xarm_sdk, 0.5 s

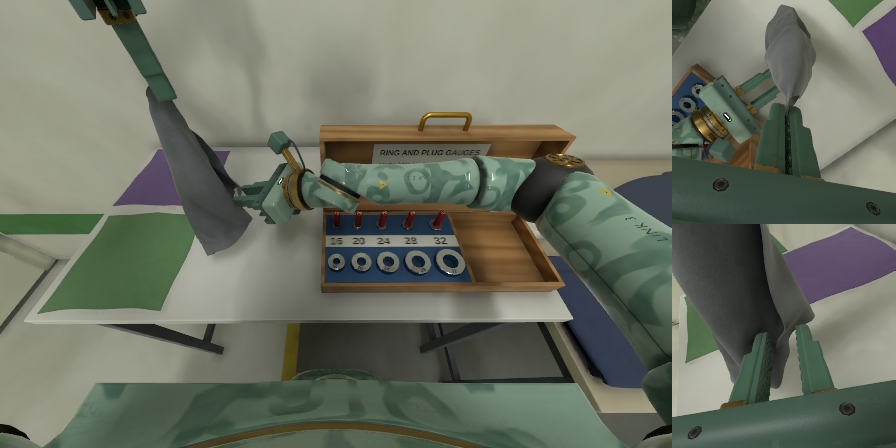R 451 180 152, 25 89 -37, 96 -27 -1, 21. L 440 210 355, 0 1 -100, 85 53 1, 2. Base. Head 0 54. Camera 149 0 479, 58 0 -81, 0 -100 0
right.set_servo_cartesian([451.2, 180.2, 151.5, -178.2, -68.2, 72.4])
right.set_gripper_position(166)
left.set_servo_cartesian([439.6, 210.5, 355.1, 179.7, -0.7, 121.9])
left.set_gripper_position(15)
base.move(0.0, 0.0, 0.0)
head.move(0.1, 54.4)

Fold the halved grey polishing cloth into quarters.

right.set_servo_cartesian([451.8, 180.3, 151.0, -178.2, -68.2, 72.4])
right.set_gripper_position(189)
left.set_servo_cartesian([439.6, 210.4, 355.2, 179.7, -0.7, 121.9])
left.set_gripper_position(0)
base.move(0.0, -0.1, 0.0)
